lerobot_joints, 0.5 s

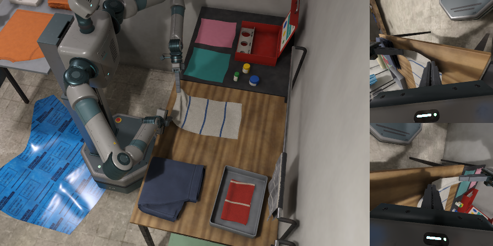R joints 76 50 -117 129 43 -28 -76, 434 -75 853, 14 65 -75, 5 75 66, 2. L joints 75 59 -117 130 44 -25 -79, 434 131 853, 19 -64 -74, -12 73 -67, 2. Torso joints 758. Base. Camera 792 -1073 2436, -14 52 -84, 97 23 -2
{"right_j1.pos": 76.0, "right_j2.pos": 50.0, "right_j3.pos": -116.6, "right_j4.pos": 129.2, "right_j5.pos": 43.2, "right_j6.pos": -27.8, "right_j7.pos": -76.0, "right_grip.pos": 2, "left_j1.pos": 75.2, "left_j2.pos": 58.7, "left_j3.pos": -116.9, "left_j4.pos": 130.5, "left_j5.pos": 44.2, "left_j6.pos": -25.2, "left_j7.pos": -79.1, "left_grip.pos": 2, "t1.pos": 758.2, "forward.pos": 0.0, "left.pos": 0.0, "turn_left.pos": 0.0}

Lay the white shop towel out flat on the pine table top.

{"right_j1.pos": 69.0, "right_j2.pos": 51.8, "right_j3.pos": -114.9, "right_j4.pos": 129.6, "right_j5.pos": 36.6, "right_j6.pos": -26.4, "right_j7.pos": -74.7, "right_grip.pos": 4, "left_j1.pos": 67.8, "left_j2.pos": 60.4, "left_j3.pos": -114.8, "left_j4.pos": 130.5, "left_j5.pos": 37.2, "left_j6.pos": -23.1, "left_j7.pos": -77.3, "left_grip.pos": 4, "t1.pos": 758.2, "forward.pos": 0.0, "left.pos": 0.1, "turn_left.pos": 0.0}
